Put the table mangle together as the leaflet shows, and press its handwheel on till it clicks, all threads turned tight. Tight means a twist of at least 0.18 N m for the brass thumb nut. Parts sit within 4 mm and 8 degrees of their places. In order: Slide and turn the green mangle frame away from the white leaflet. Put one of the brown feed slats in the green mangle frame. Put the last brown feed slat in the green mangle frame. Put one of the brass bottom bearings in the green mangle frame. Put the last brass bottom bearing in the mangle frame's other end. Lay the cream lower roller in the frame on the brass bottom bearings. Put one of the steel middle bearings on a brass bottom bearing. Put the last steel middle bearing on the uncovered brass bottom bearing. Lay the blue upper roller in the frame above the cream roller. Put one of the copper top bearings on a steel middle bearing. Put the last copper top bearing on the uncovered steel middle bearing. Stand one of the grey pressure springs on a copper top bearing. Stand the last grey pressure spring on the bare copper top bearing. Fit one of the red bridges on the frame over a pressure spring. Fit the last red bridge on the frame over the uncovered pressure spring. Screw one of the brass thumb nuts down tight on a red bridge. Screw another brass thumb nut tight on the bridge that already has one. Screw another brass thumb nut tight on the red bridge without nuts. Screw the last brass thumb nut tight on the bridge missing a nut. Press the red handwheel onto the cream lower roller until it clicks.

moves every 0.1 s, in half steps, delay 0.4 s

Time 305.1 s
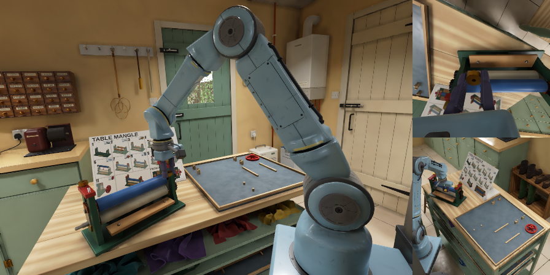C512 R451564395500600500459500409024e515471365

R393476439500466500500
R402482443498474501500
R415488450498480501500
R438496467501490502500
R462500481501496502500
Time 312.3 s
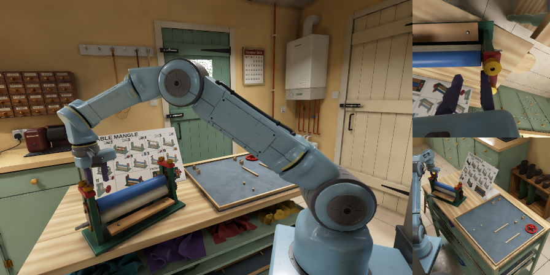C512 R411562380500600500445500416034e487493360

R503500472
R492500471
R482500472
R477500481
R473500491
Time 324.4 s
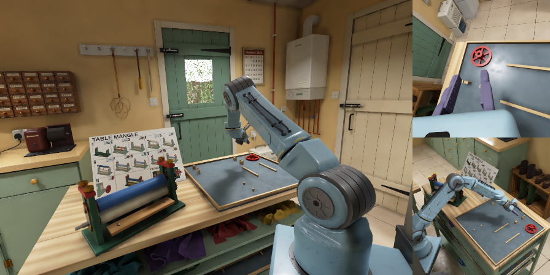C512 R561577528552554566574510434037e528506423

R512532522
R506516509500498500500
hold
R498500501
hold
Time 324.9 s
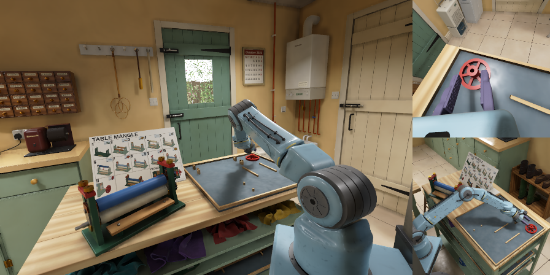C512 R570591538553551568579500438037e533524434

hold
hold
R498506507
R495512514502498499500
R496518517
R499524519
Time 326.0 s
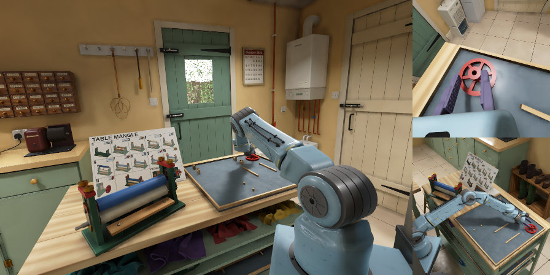C512 R570598543552550569580500439037e535532437

R497504505
hold
hold
R498500501500498500463
hold
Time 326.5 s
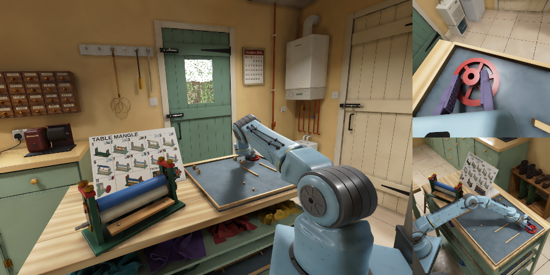C512 R571602546552550569580500439038e538537439

hold
hold
hold
hold
hold
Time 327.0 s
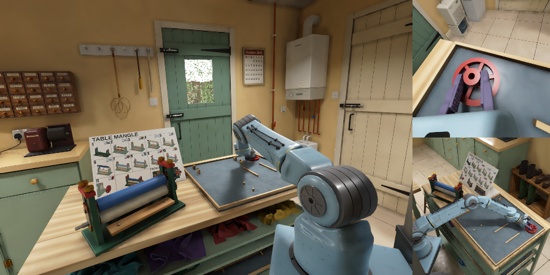C512 R571602546552550570580500440028e538537439

hold
R499486498
R497470497
R491450488
R482442480
R476454473
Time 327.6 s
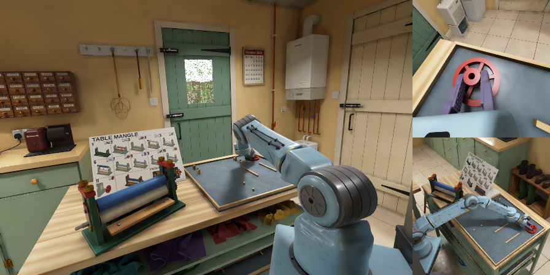C512 R571600546552550569580500440028e538536439

R472474464
R455486446
R436486428
R426488414
R422490409e418458432
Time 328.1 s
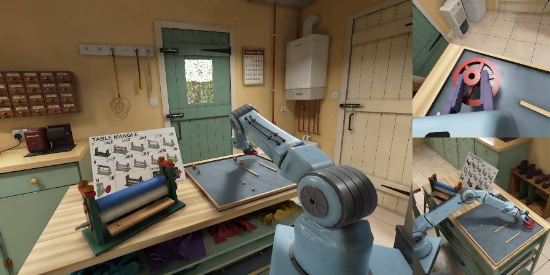C512 R565590538552550570580500440028e532524433

R420490405
R422490407
R419492403503504503500
R419492403507508511500
R425492404511512520500
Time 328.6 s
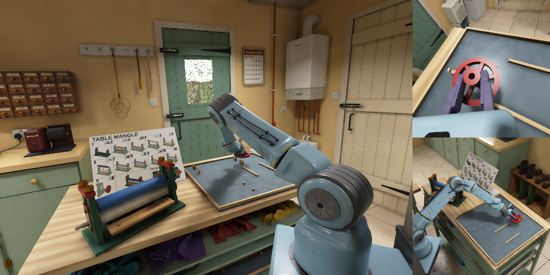C512 R544587514551550570580501440028e510513417

R427492401516516529500
R430492398519520534500
R434494395520522538500
R437494394521524540500
R439494394521526540500
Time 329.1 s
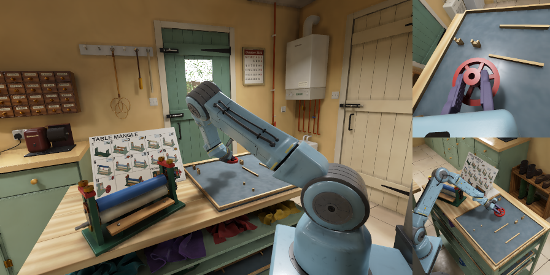C512 R523585487549552570572520434028e495504394

R438492390522528544500
R441494391522528544500
R443494391520530546500
R438494390521530548500
R438492390521532550500
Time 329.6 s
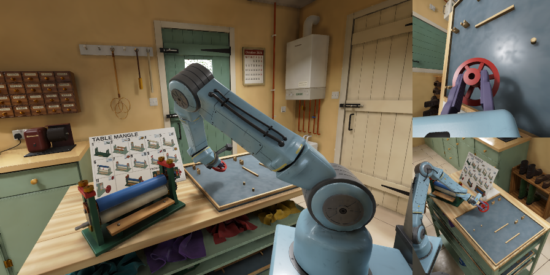C512 R508583461544556570545553428028e489495370

R437494392521534550500
R435494395522536552500
R432494398520538555500
R426494399518538555500
R421494403518540555500
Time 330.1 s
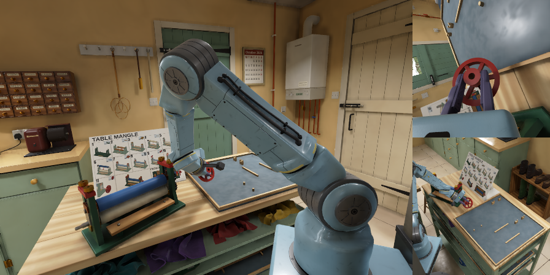C512 R490581428536562570488577437028e490487346

R418494408518540555500
R412494409517540558500e504506445
R409492414515542556500e500512451
R406492417515542556500e495522448
R403494420513542557500
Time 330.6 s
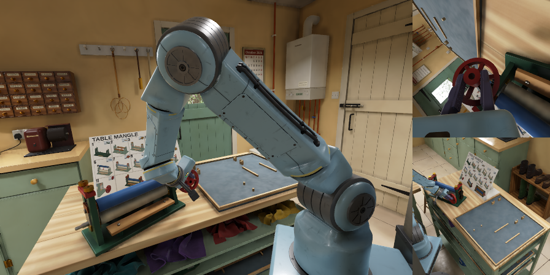C512 R472580404529566569436567463028e493486327

R399494423513542557500
R398492427510540553500
R396492428509540551500
R397492432507538550500
R396492428506536548500
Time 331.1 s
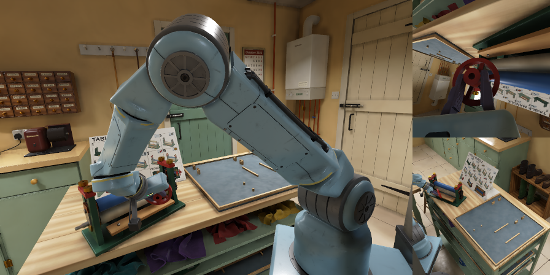C512 R447578381520571568403525502028e492492313

R399494431505536544500
R403496436504532540500
R413504452503526534500
R425510468503520528500
R438514485501516520500
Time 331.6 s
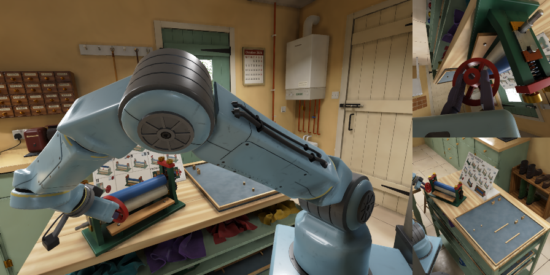C512 R419576362511574567410479538028e485507304

R448516497500514516500
R454524520502514516500
R459536542502512516500
R457546559502510514500
R462546561501508510500
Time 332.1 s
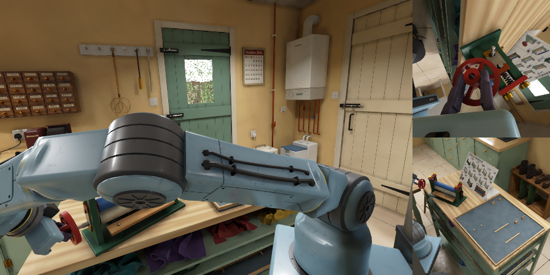C512 R400579353506575566427458555028e475523306

R472536551500504506500
R484522533
R494508516500500500500
hold
hold
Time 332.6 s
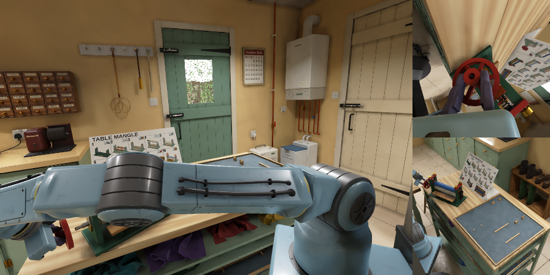C512 R389590367504575566438450561028e467537319

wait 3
R503498503
R503498505
R506496507502500501500
R508496506
R508496506
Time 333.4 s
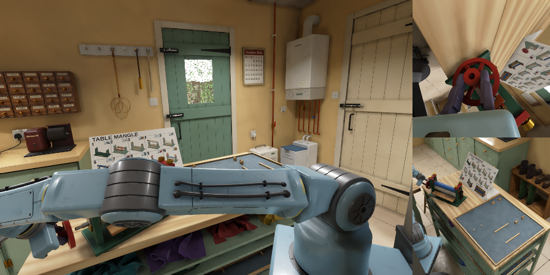C512 R389591368504575566438450561028e466539321

R508498508
R508500508
R508498506
R508498506
R508498506
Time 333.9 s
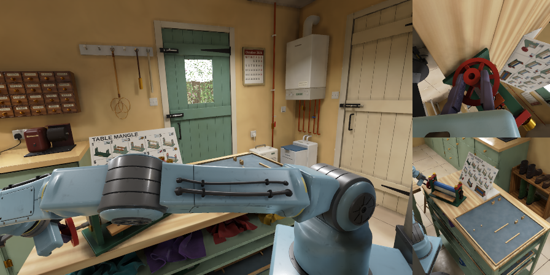C512 R390590370503574567439449560028e467536319

R508498506
R508500506
R506498507
R506498507
R505498505
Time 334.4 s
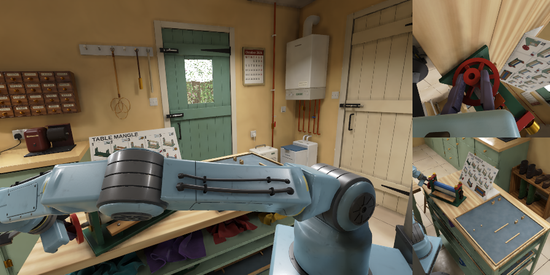C512 R393590372503575567439449560028e468534318

R505498505
hold
hold
R501498502
R498498499
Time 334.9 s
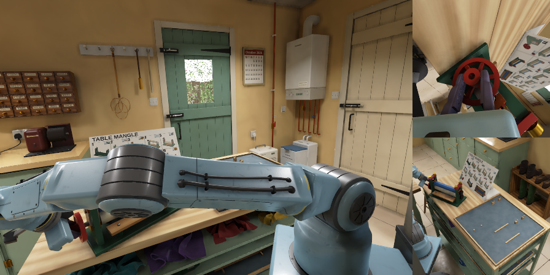C512 R394590373503575566439449560028e468532318

R495498495
R494498493
hold
R497498497
hold
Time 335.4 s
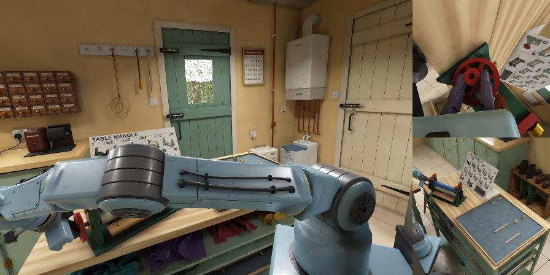C512 R393590373504575566439449561028e468533318

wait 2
R500498500
R503500503
hold
R503500503500500500510
R501500504500500500508
R501502502
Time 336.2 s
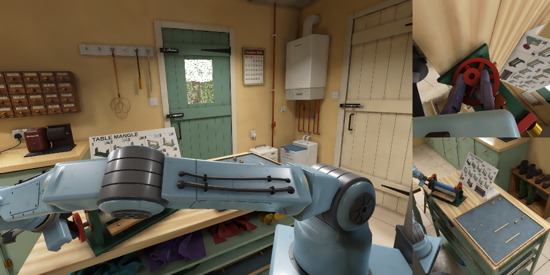C512 R393590373504575567439449560028e468533318

hold
hold
hold
R499492496
R497482488
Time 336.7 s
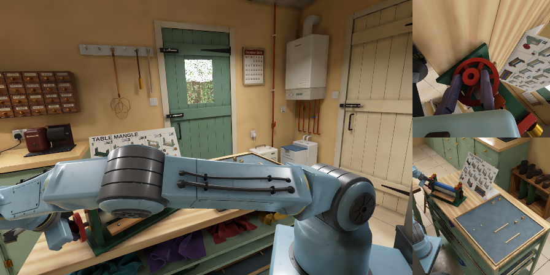C512 R393591373503575567439449560036e468533318

R497468474
R497460466
R498458468
R500462475500500500509
R499456473
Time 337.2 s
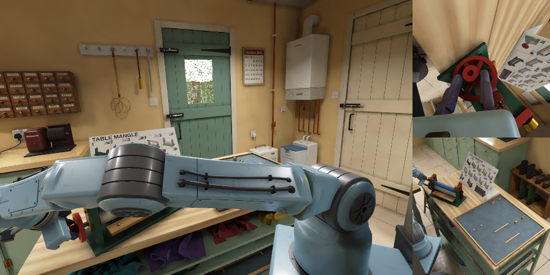C512 R393586369503575567439449560036e468532317

R498452469
R498464476
R498478486
R498488494
hold
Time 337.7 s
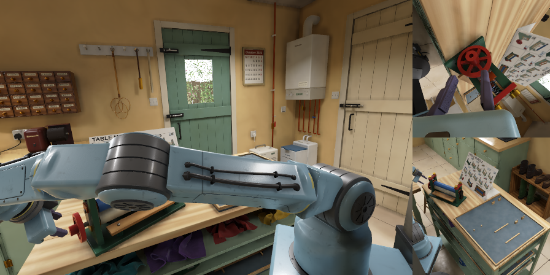C512 R393575362503575566439449560045e471527315

hold
hold
hold
hold
hold
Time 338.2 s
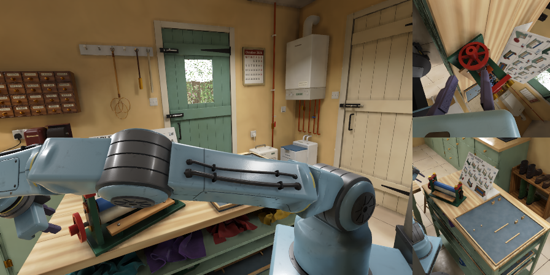C512 R392572360503575567439449560045e471526315

hold
hold
hold
hold
hold
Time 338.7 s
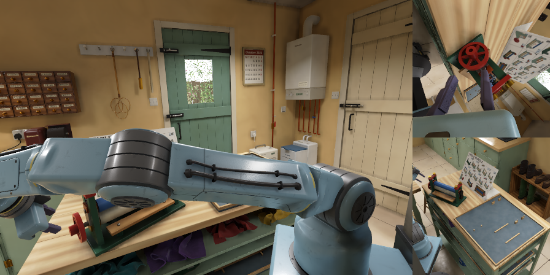C512 R392572360503575567439449560045e471526315

hold
hold
hold
hold
hold
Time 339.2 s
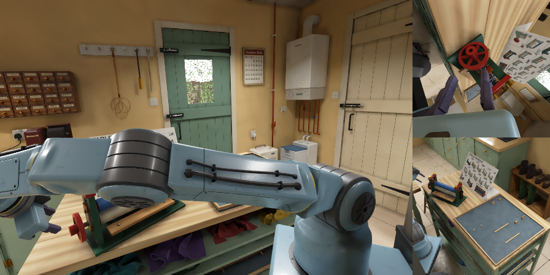C512 R392572360503575567439449560045e471526315

done
